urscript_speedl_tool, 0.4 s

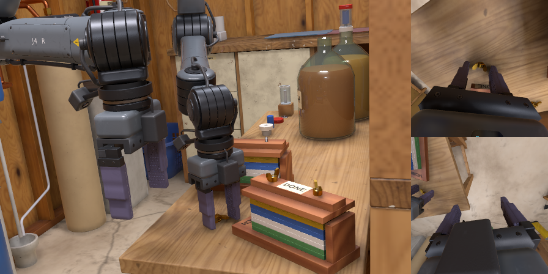R -113 239 597, 0 100 0, -37 0 -93, 94. L -8 376 790, 0 100 0, 83 0 56, 46. Base. Camera 1111, -3 27 96, 99 10 0

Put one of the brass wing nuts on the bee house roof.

speedl(in_tool([0.000, 0.000, 0.000, 0.00, 0.00, 0.00]), a=5) # right
rq_move(0) # right
speedl(in_tool([0.000, 0.000, 0.010, 0.00, 0.00, 0.00]), a=5) # left
rq_move(130) # left
set_base([0.000, 0.000, 0.000])
